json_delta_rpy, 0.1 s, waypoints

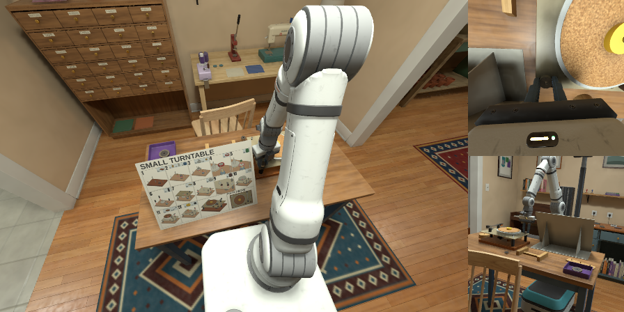R 437 -80 903, 0 0 -100, 21 -98 0, 24. Base. Head -11 51. Camera -2 136 1546, 61 -11 -78, -18 -98 0

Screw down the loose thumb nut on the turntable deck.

{"arm": {"position": {"x": 0.3, "y": 0.3, "z": 0.2}, "rotation": {"roll": 0.3, "pitch": -0.1, "yaw": -50.0}, "grip": 0.13}, "base": {"forward": 0.4, "left": -0.1, "turn_left": 0.0}, "head": {"pan": 0.2, "tilt": 0.0}}
